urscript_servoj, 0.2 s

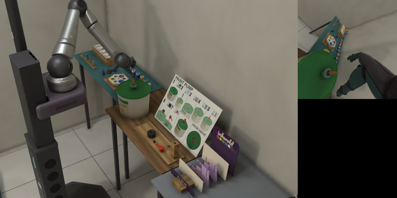R joints -45 60 -50 119 -48 -69 6, 533 120 281, 52 -4 -86, 27 96 12, 96, tips 15 -12 123, 23 106 124, 6 106 125, -10 40 66, -21 39 59. Torso joints 869. Base. Camera -455 -1517 1439, 46 68 -58, 83 -56 0
servoj([-0.7825, 1.0467, -0.8694, 2.0748, -0.8352, -1.2107, 0.1091])
rq_move(0)
set_thumb([0.015, -0.012, 0.123])
set_index([0.023, 0.106, 0.124])
set_middle([0.006, 0.106, 0.125])
set_ring([-0.010, 0.040, 0.066])
set_little([-0.021, 0.039, 0.059])
set_torso([0.869])
set_base([0.000, 0.000, 0.0000])

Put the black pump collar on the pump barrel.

servoj([-0.7902, 1.0182, -0.8864, 2.0828, -0.8618, -1.2028, 0.1231])
rq_move(54)
set_thumb([0.015, 0.004, 0.124])
set_index([0.023, 0.090, 0.125])
set_middle([0.006, 0.094, 0.125])
set_base([0.000, 0.000, 0.0001])
